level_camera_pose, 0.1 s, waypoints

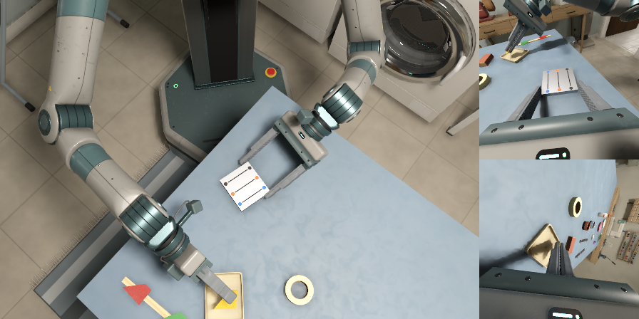R -12 906 7, 60 60 -52, 45 -80 -40, 0. L 56 927 279, -68 56 -48, -57 0 82, 92. Camera 948, 1 94 33, 100 -1 0
R497726252560560448545420460000 L514732320432556452443500582092

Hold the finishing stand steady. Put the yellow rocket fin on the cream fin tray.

R497730252560561448546420460000 L514732320432555452442500582082
